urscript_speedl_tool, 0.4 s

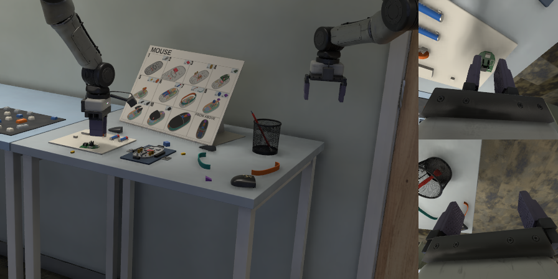R 370 345 1792, 0 100 0, 100 0 -8, 94. L -303 483 1742, 1 100 0, -11 0 -99, 25. Base. Camera 542, 2 27 96, 100 -6 0

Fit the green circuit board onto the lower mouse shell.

speedl(in_tool([0.000, 0.000, 0.000, 0.00, 0.00, 0.00]), a=5) # right
rq_move(0) # right
speedl(in_tool([-0.022, -0.002, 0.021, 0.00, -0.02, 0.14]), a=5) # left
rq_move(186) # left
set_base([0.000, 0.000, 0.000])
